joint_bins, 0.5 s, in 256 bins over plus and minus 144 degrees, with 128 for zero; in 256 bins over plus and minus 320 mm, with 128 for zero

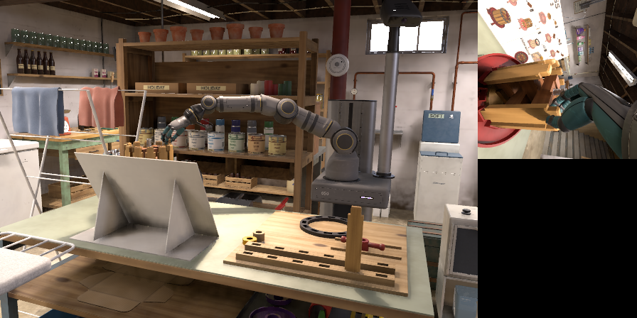R joints 77 58 29 37 -4 34 -65, 373 -630 259, 0 -57 -82, 95 -25 18, 8, tips 13 29 104, 21 50 105, 5 50 105. Torso joints 584. Base. Camera 1737 216 461, -92 -37 -17, -37 93 1

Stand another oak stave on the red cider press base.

129 128 128 130 128 126 128 22 127 122 130 129 131 129 128 131 129 128 128 128 128
